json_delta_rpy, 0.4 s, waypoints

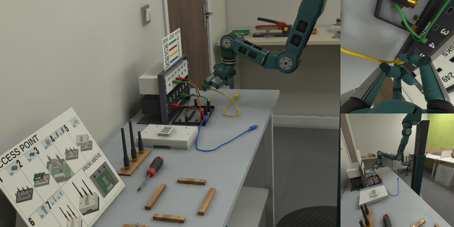R 540 142 876, 64 27 -72, 66 28 70, 22, tips 0 29 106, 12 7 149, -13 8 149. Base. Camera -857 1804 1556, 66 -67 -34, -73 -68 -8

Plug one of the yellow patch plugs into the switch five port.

{"arm": {"position": {"x": 27.8, "y": 34.9, "z": -7.8}, "rotation": {"roll": 0.4, "pitch": -0.2, "yaw": 7.8}, "grip": 0.05, "thumb": {"thumb_x": 0.0, "thumb_y": -0.1, "thumb_z": 0.0}, "index": {"index_x": -16.7, "index_y": -9.8, "index_z": -11.4}, "middle": {"middle_x": 16.6, "middle_y": -9.8, "middle_z": -11.3}}}
